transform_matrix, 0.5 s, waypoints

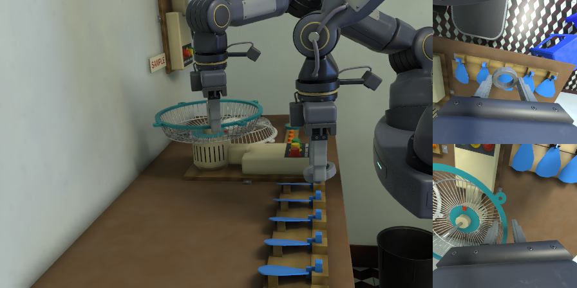R 525 135 156, 3 -5 -100, -30 95 -6, 29. L 312 291 121, 0 0 -100, -11 99 0, 54. Base. Camera 311 1009 407, 23 -92 -31, -97 -21 -8
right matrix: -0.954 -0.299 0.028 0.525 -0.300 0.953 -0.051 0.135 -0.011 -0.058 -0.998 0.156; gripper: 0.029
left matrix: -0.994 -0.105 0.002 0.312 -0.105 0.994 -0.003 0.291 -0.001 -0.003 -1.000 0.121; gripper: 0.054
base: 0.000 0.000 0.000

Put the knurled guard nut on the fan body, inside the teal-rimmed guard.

right matrix: -0.951 -0.307 0.030 0.520 -0.308 0.950 -0.052 0.104 -0.012 -0.058 -0.998 0.188; gripper: 0.032
left matrix: -0.993 -0.106 0.056 0.363 -0.106 0.994 0.004 0.243 -0.056 -0.002 -0.998 0.145; gripper: 0.048
